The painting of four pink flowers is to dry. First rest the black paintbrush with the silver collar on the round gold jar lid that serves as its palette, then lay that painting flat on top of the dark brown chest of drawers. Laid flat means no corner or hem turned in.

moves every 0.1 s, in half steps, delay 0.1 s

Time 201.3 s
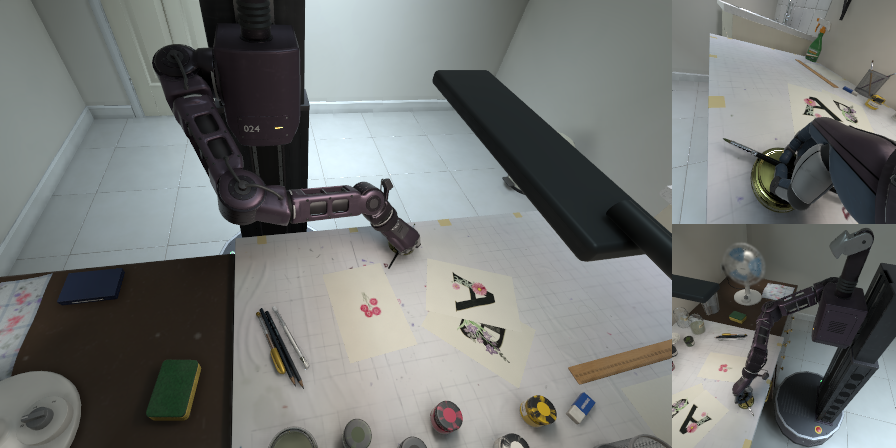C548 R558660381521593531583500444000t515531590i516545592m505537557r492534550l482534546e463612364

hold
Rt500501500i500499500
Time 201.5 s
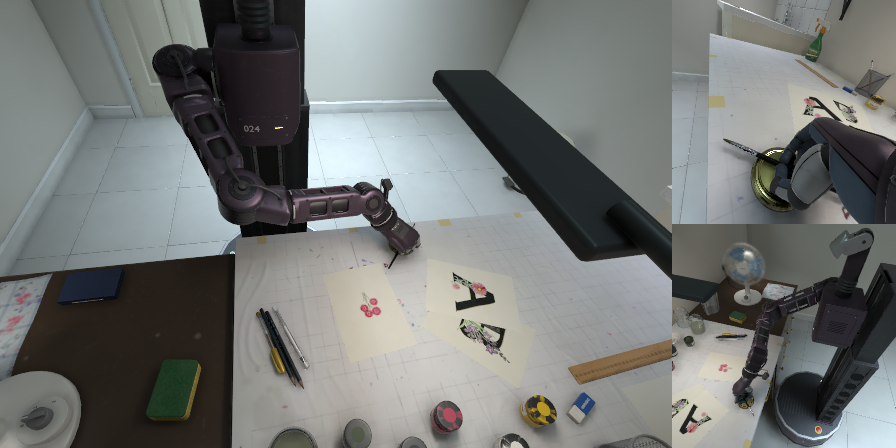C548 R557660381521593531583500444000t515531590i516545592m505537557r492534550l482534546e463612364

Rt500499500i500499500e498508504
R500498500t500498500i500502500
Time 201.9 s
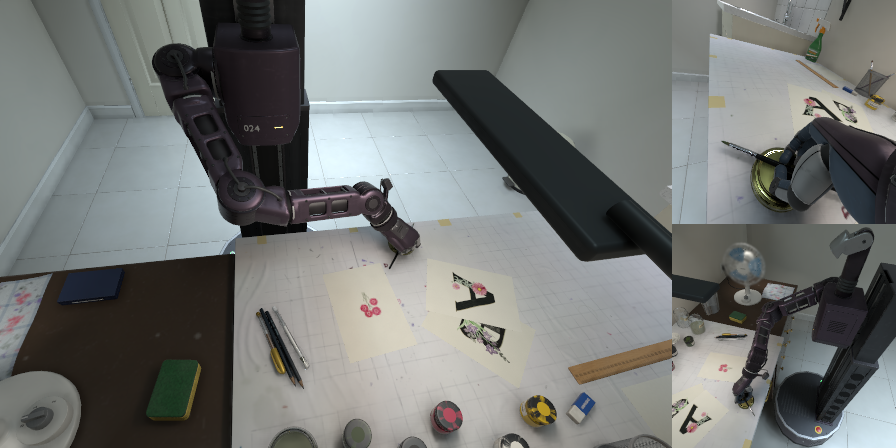C548 R557660381521593531583500444001t515528590i516547592m505537557r492534550l482534546e463612364

Rt500495500i499509500m500499503r500500502
Rm500499503r500500503l500500502
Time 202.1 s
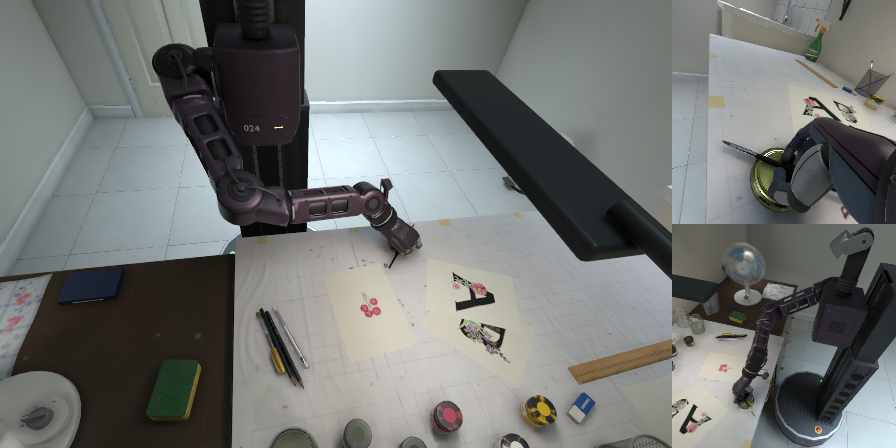C548 R557660381521593531583500444008t515524591i515552591m505537558r492534551l482534546e463612364

Rm500500503
Rm500500502
Rm500500502r500500502l500500501e498512504
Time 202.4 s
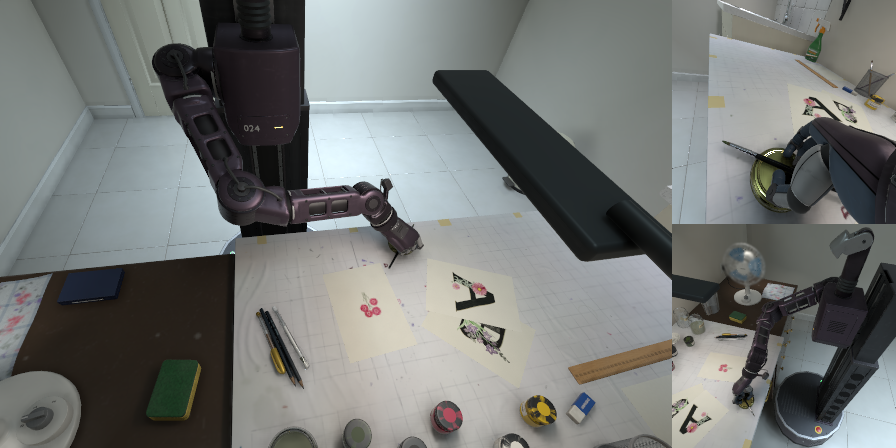C548 R557660381521593531583500444010t515523590i515556591m505536560r492534553l482534547e463612364

R501494502l500500501
R499484503
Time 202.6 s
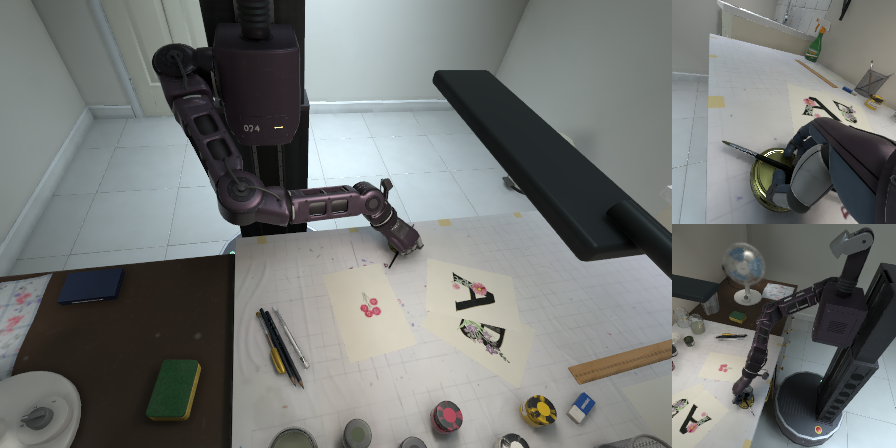C548 R557660381521593531583500444010t515523590i515556592m505536562r492534554l482534548e463614365

R500466500
R498448501l501499502
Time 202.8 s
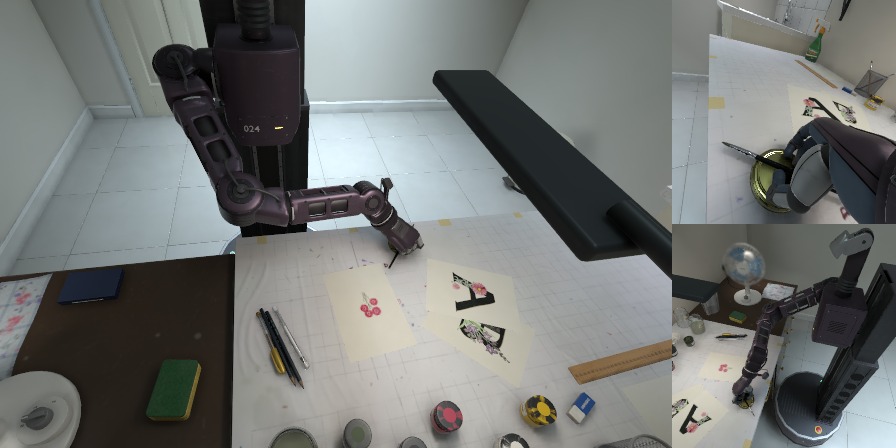C548 R557658381521593531583500444010t515523590i515556592m505536562r492534555l482534549e463613364

R490440492503506505500
R473444477506514513500l500499501
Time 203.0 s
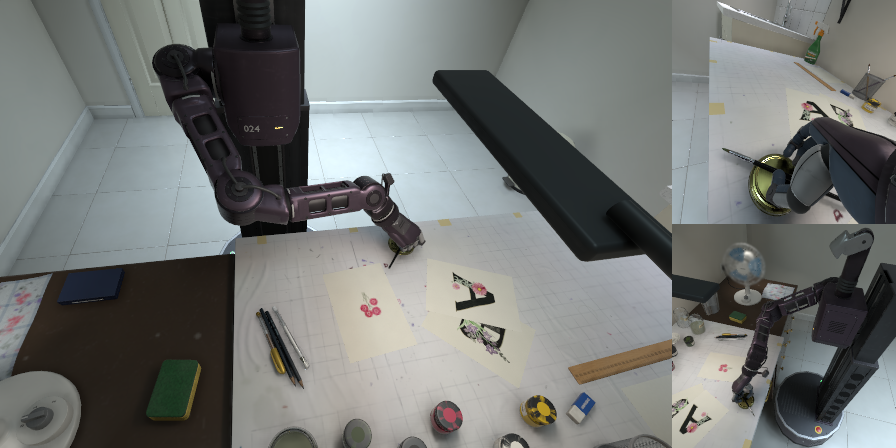C548 R557655381521593531583500444010t515523590i515556592m505536562r492534555l482534549e463611363

R457460463510522520500
R447474455511528521500
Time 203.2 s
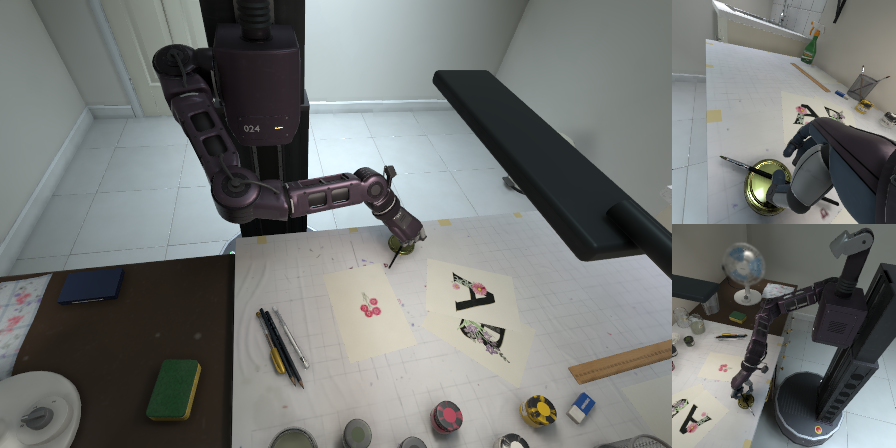C548 R554648378518593532579505440010t515523590i515556592m505536562r492534555l482533550e461606360

R444486453512530523500
R443490451512530526500e476468477
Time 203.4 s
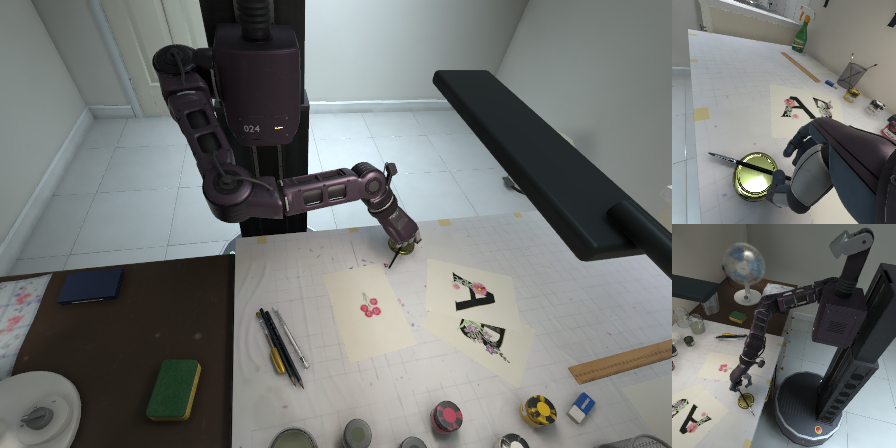C548 R551647375516593534575511434010t515523590i515556592m505536562r492534555l482533550e460605359

R445492452512530526500e480452477
R445492452512530526500e480444477
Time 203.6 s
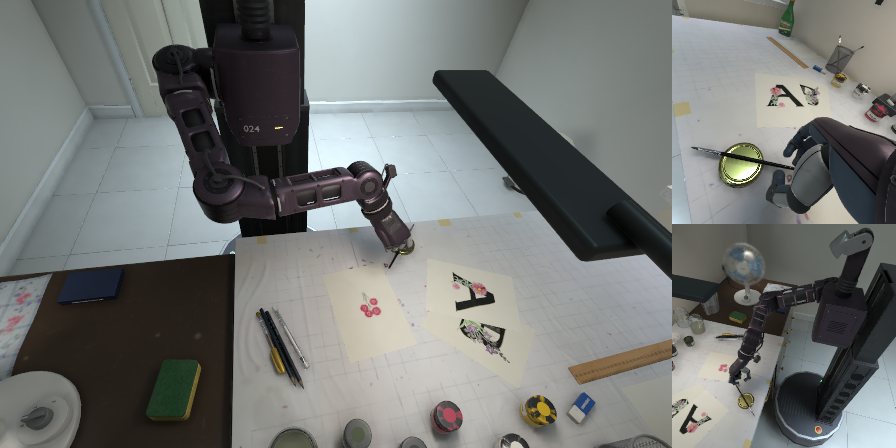C548 R545646371512592536567520428010t515523590i515556592m505536562r492534555l482533550e457602357

R445492452512530526500e478454481
R444492453513530525500e479452482
